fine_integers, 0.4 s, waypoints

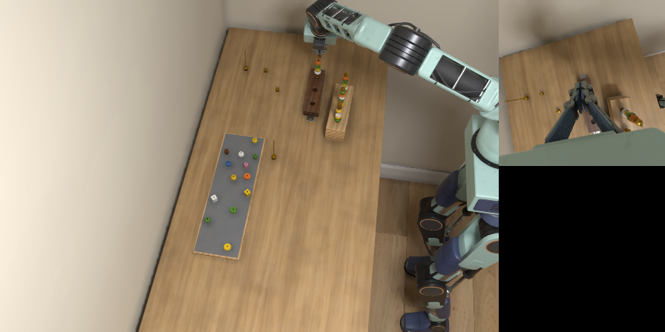R 545 -349 153, 1 -42 -91, -100 0 -1, 0. Base. Camera 483 1000 1468, 13 -55 -83, -98 -18 -3
54496,-34930,15285,19843,-19833,4442,41,0,0,0

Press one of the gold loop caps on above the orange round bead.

54530,-35119,14272,19851,-19830,4446,0,4,2,0
